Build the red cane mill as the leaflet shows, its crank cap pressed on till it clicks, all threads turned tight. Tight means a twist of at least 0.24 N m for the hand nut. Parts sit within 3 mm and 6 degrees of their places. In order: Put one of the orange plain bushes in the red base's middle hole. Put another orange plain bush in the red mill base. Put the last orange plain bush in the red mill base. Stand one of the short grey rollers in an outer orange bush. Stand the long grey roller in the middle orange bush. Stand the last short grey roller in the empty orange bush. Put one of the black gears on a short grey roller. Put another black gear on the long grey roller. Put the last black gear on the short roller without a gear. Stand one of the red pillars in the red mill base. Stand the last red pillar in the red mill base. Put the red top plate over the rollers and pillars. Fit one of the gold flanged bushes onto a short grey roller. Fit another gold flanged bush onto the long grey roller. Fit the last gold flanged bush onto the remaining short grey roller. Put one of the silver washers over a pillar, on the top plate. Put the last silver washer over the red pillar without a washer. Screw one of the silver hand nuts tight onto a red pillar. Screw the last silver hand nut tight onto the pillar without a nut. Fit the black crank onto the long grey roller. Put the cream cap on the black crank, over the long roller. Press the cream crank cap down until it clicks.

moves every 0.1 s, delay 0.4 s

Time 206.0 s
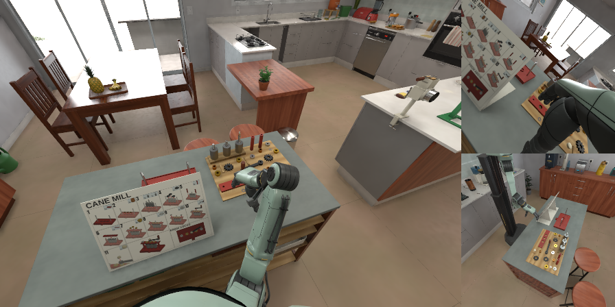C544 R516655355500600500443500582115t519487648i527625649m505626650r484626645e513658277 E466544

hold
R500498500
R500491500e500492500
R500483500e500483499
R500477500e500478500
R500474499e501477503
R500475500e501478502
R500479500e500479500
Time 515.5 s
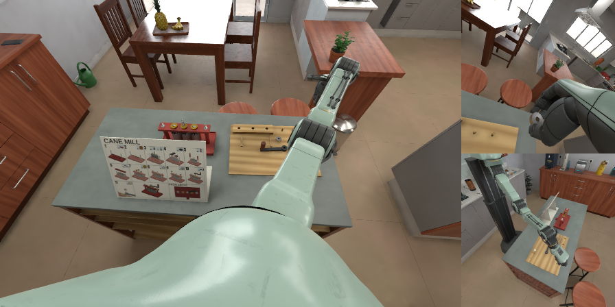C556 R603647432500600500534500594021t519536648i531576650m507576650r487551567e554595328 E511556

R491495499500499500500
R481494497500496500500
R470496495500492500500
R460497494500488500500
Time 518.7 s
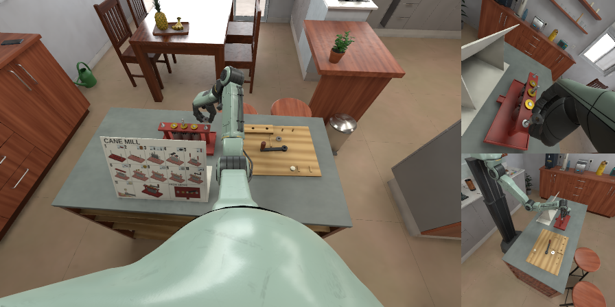C556 R470660408500600500405500531021t519535648i529575650m507575650r487551567e504628322 E511556

hold
hold
R501501499
R501502498499500501500
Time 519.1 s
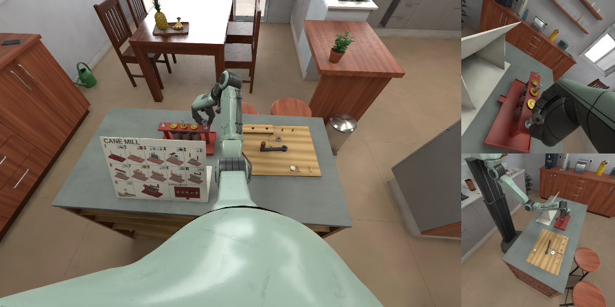C556 R470662408500600500405500531021t518535648i529575650m507576650r487551567e504629321 E511556

R501502499
R500503500
R500504500
R500503500
R500503500
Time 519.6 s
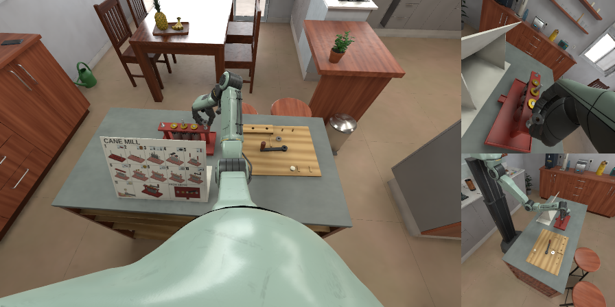C556 R470663408499600499405499531021t518535648i529575650m507576650r487551567e504629321 E511556

R500504500
R500503500
hold
R500500499
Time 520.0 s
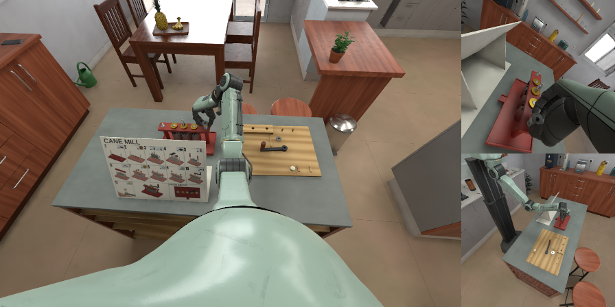C556 R470664408499600499405499531021t518535648i529575650m507576650r487551567e504629321 E511556

hold
hold
R500501500
R500503501501500499500
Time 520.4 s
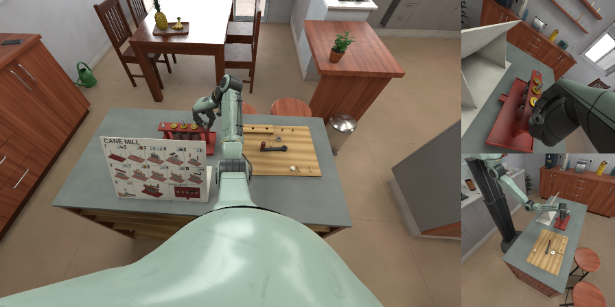C556 R470666408499600499405499531021t518535648i529575650m507576650r487551567e504629320 E511556

R499503501
R499503500
R500503500
R500502500500503500500
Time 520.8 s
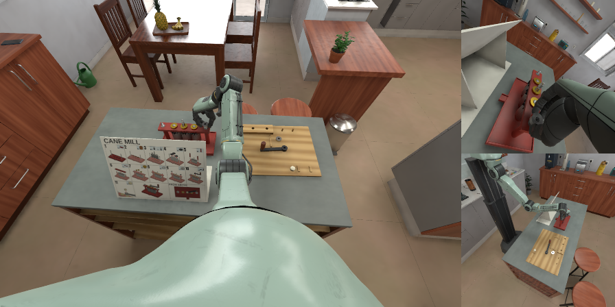C556 R470666408499600499405499531021t518535648i529575650m507576650r487551567e504630320 E511556

R500501501500517500500
R500501501500531499500
R500500500500537499500
R500501501500538500500
